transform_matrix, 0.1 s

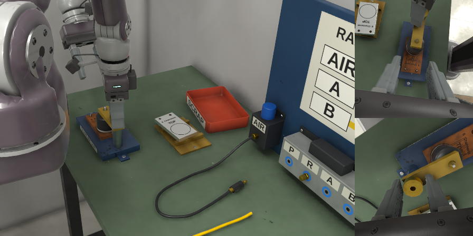R 293 117 877, -1 -1 -100, 23 97 -1, 40. L 284 262 929, 6 -61 -79, -100 -8 -1, 45. Base. Camera 44 -676 1424, 38 74 -55, 90 -44 3
right matrix: -0.973 0.229 -0.007 0.293 0.229 0.973 -0.007 0.117 0.006 -0.008 -1.000 0.877; gripper: 0.040
left matrix: 0.057 -0.997 0.055 0.284 -0.786 -0.079 -0.613 0.262 0.615 -0.009 -0.788 0.929; gripper: 0.045
base: 0.000 0.000 0.000

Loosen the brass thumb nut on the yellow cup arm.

right matrix: -0.758 0.653 -0.003 0.294 0.653 0.758 0.000 0.117 0.002 -0.002 -1.000 0.877
